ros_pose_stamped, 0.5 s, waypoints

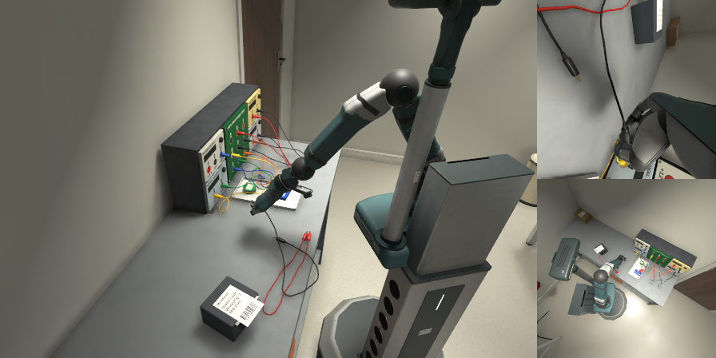R 220 527 97, 65 28 -71, -56 80 -20, 2, tips 18 34 106, 19 58 107, 7 45 63. Base. Camera -669 672 857, 80 -17 -58, -20 -98 0
pose: {position: {x: 0.2195, y: 0.5267, z: 0.0974}, orientation: {x: -0.316, y: 0.869, z: 0.020, w: 0.380}}
gripper: {position: 0.0023}
thumb: {thumb_x: 0.0179, thumb_y: 0.0340, thumb_z: 0.1063}
index: {index_x: 0.0185, index_y: 0.0576, index_z: 0.1073}
middle: {middle_x: 0.0066, middle_y: 0.0450, middle_z: 0.0625}
base: {forward: 0.0000, left: 0.0000, turn_left: 0.000}

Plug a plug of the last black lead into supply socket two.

pose: {position: {x: 0.3140, y: 0.5566, z: 0.1673}, orientation: {x: -0.502, y: 0.741, z: -0.101, w: 0.433}}
gripper: {position: 0.0001}
thumb: {thumb_x: 0.0190, thumb_y: 0.0426, thumb_z: 0.1022}
index: {index_x: 0.0202, index_y: 0.0501, index_z: 0.1038}
middle: {middle_x: 0.0066, middle_y: 0.0447, middle_z: 0.0627}
